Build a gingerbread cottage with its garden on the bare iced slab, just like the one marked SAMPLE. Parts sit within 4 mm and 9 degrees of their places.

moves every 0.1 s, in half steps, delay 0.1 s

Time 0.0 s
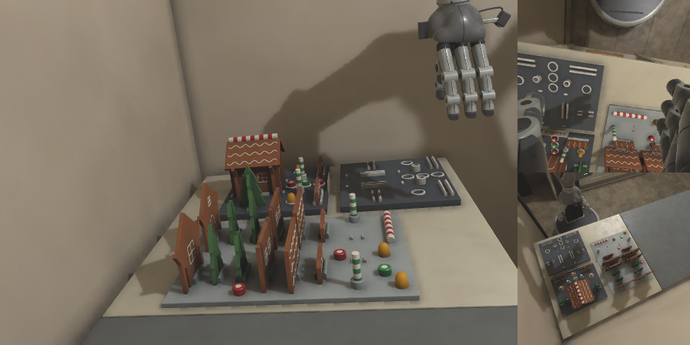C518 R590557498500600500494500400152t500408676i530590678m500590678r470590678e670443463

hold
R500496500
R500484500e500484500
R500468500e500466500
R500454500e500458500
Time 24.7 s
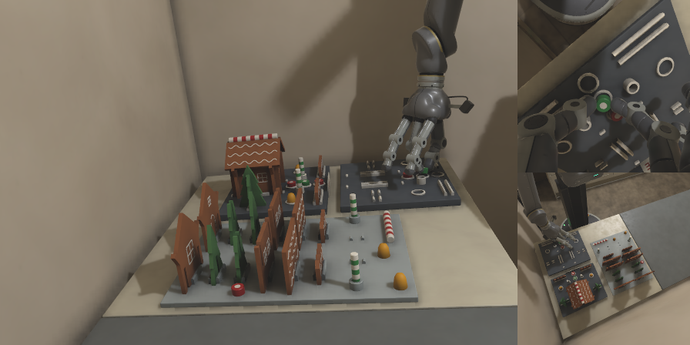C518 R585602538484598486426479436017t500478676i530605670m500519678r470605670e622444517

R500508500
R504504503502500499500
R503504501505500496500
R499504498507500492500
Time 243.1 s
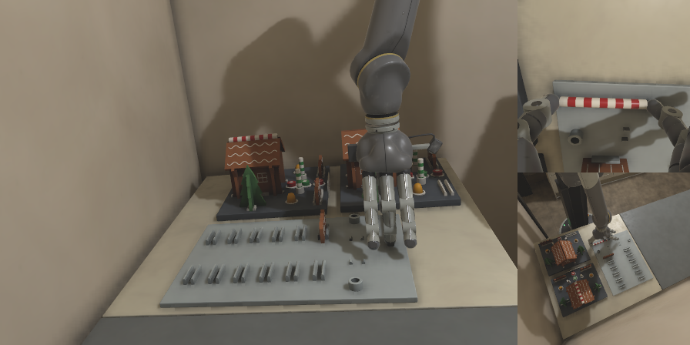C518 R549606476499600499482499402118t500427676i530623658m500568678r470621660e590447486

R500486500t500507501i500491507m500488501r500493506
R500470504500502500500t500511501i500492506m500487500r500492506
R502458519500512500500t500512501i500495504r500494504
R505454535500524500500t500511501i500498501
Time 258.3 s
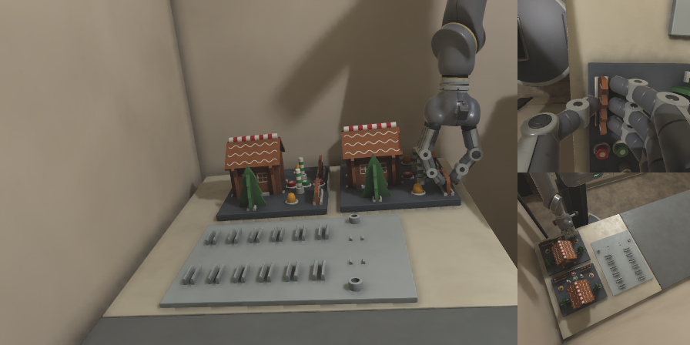C518 R590601513485598488403487519011t500482676i530516678m500516679r470516679e629438514

R500496500
R500486500
R500474500
R500456500
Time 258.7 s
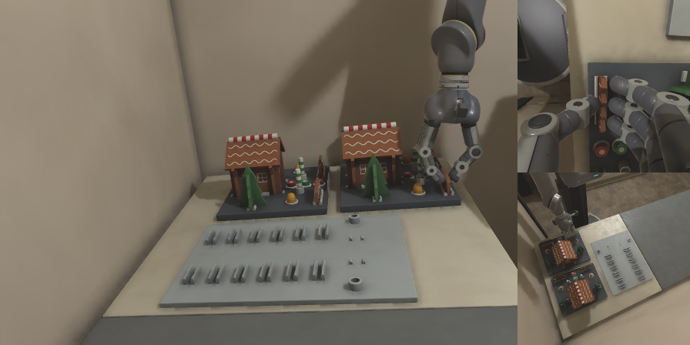C518 R590597513485598488403487519011t500482676i530516678m500516679r470516679e631436512

R500436500
R500420500
R502424499500500500500
R500456500
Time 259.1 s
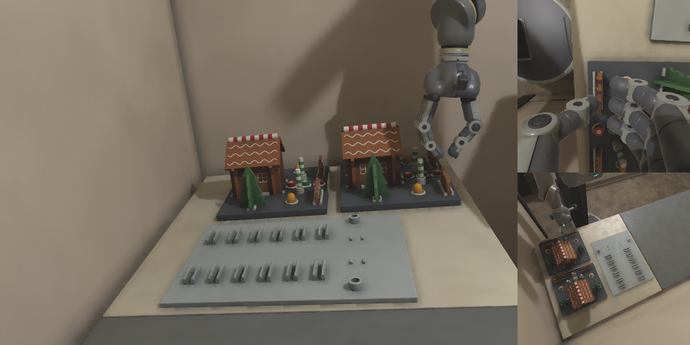C518 R590583513485598489403487519011t500482676i530516678m500516679r470516679e637428502

hold
R498502501
hold
R502488499t500495500i500505500m500505500r500505500
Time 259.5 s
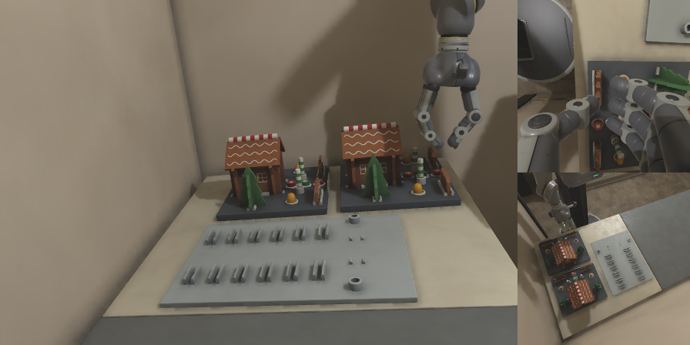C518 R590580513485598488403487519011t500482676i530516678m500516679r470517679e640425497

R500452500t500487500i500513500m500513500r500513500
R498420501t500479500i500519500m500519500r500519500
R500412500t500473500i500521500m500521500r500521500
R499424498t500471499i500524500m500524500r500524500
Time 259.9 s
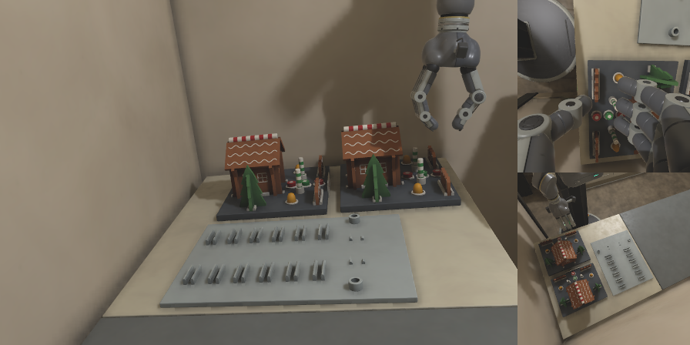C518 R590568513485598489403487519038t500469676i530530679m500530679r470530679e645420488

R498444501t500470499i500528500m500528500r500528500
R500462500t500471499i500532499m500532499r500532499
R500482500t500470500i500531499m500527499r500527499
Rt500469499i500531499m500528499r500528499
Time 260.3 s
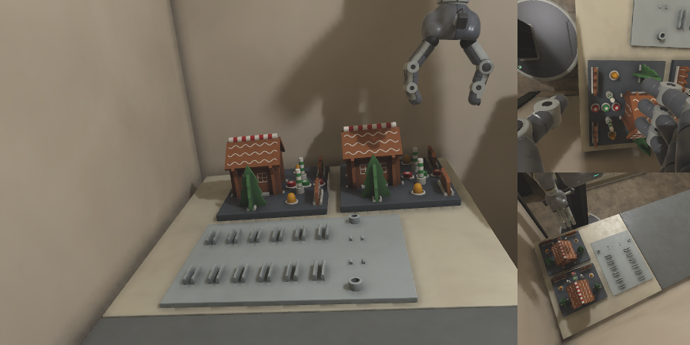C518 R590556512485598489403487519112t500432676i530567679m500567679r470567679e649416474

Rt500478501i500523500m500523500r500522500
Rr500515500
Rm500507500r500507500
Rt500496499
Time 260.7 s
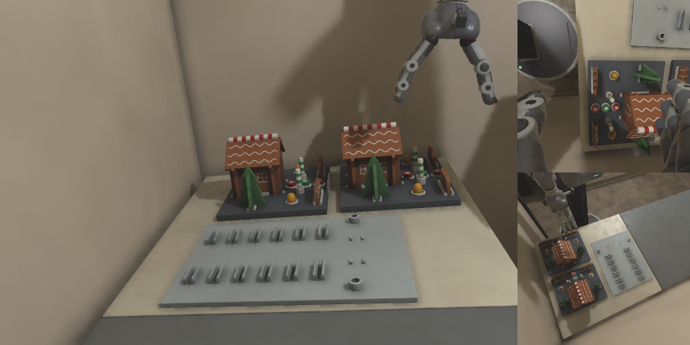C518 R589557513485598488403487519152t500410677i530591678m500590678r470589678e649416474

Rt500497499
hold
hold
hold
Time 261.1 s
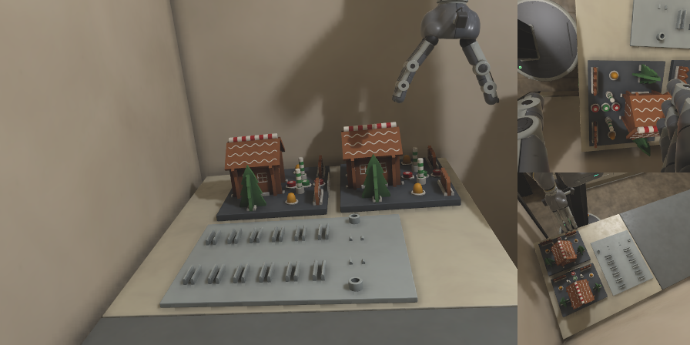C518 R589557513485598488403487519152t500407676i530591679m500591678r470590678e649416474

hold
hold
hold
hold
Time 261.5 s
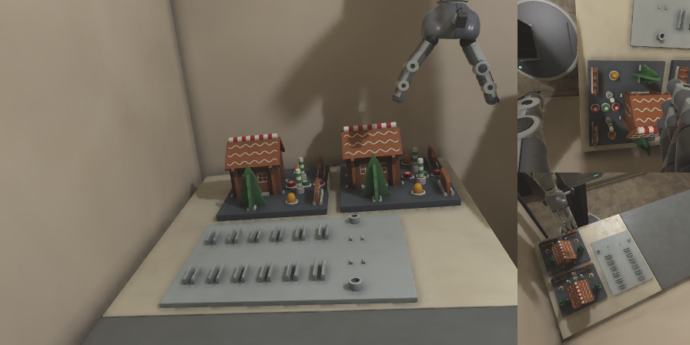C518 R589557513485598488403487519152t500407676i530590679m500591678r470590678e649416474

hold
hold
hold
hold
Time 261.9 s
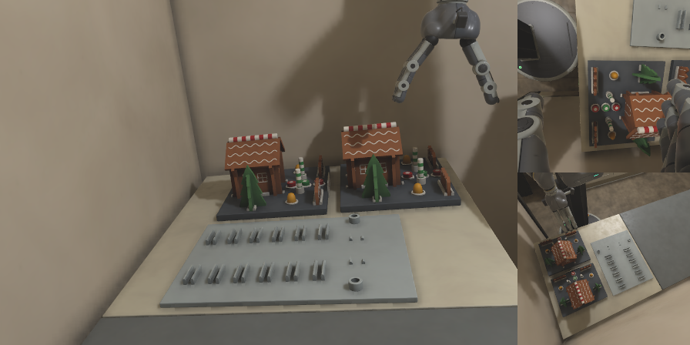C518 R589557513485598488403487519152t500407676i530590679m500591678r470590678e649416474

done
